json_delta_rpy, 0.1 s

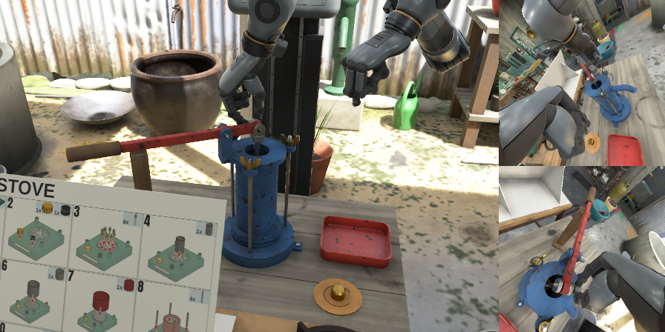R 485 -15 296, -17 30 -94, 14 -94 -32, 1, tips 16 35 123, 25 60 125, 6 44 71, -13 40 63. L 476 191 344, 1 1 -100, -55 84 0, 0, tips 25 -43 81, 23 -47 124, 6 -44 75, -13 -40 67. Base. Camera 1312 126 685, -85 -15 -51, -17 98 0

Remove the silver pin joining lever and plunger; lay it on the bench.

{"right": {"position": {"x": -5.7, "y": -2.8, "z": -0.2}, "grip": 0.00, "middle": {"middle_x": 0.0, "middle_y": 0.1, "middle_z": -1.8}, "ring": {"ring_x": 0.0, "ring_y": 0.0, "ring_z": -1.7}}}
